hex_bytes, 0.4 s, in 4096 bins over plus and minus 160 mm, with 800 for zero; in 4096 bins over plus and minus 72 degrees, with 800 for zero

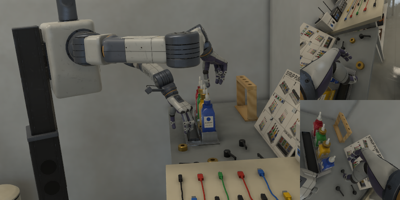R 229 315 1365, 0 100 0, 76 0 65, 49, tips 15 15 124, 24 79 125, 6 79 125, -10 40 66, -21 39 59. L 85 498 1368, -1 100 0, -65 0 76, 63, tips 15 -8 124, 24 -86 125, 6 -86 125, -10 -40 66, -22 -39 59. Base. Camera 587, -2 26 97, 100 9 0

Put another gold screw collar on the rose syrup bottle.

8008008008008008007D080080080080080080080080080080080080080080080088075895C7FA7FA7DB571800800800800800800800800800800800800800800800800800800
